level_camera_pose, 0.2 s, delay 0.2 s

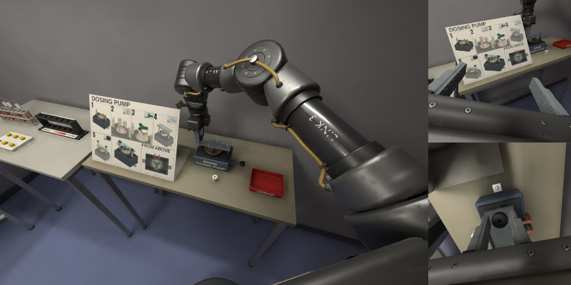R -62 477 527, 0 100 0, 29 0 96, 33. L -549 384 190, 59 15 79, 73 34 -60, 110. Head -14 44. Camera 1467, 0 70 72, 100 0 0
R485619382500600500529500596033 L363596297559515579573534440110 E500500

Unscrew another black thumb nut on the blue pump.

R484619382500600500547500588039 L363596297559515580573534440110
